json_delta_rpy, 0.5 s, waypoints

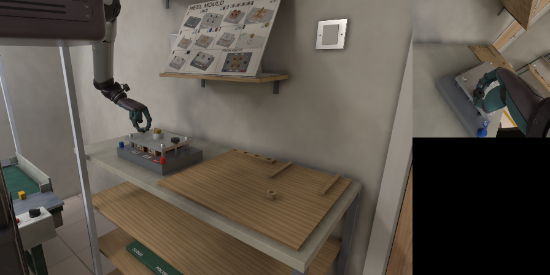R 407 427 107, 10 -14 -98, 58 -80 17, 22, tips 18 28 124, 24 65 126, 6 66 125, -10 42 56, -22 42 51. Base. Camera -9 -557 380, 58 76 -29, 80 -60 -1

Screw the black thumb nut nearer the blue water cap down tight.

{"arm": {"position": {"x": -1.7, "y": -0.5, "z": 0.4}, "rotation": {"roll": -0.2, "pitch": -0.4, "yaw": 6.3}, "grip": 0.32, "thumb": {"thumb_x": 0.0, "thumb_y": -6.1, "thumb_z": 0.0}, "index": {"index_x": -0.3, "index_y": 6.3, "index_z": -0.1}, "middle": {"middle_x": 0.2, "middle_y": 5.6, "middle_z": 0.1}, "ring": {"ring_x": 0.1, "ring_y": -0.6, "ring_z": 0.0}, "little": {"little_x": 0.4, "little_y": 0.0, "little_z": -0.2}}}
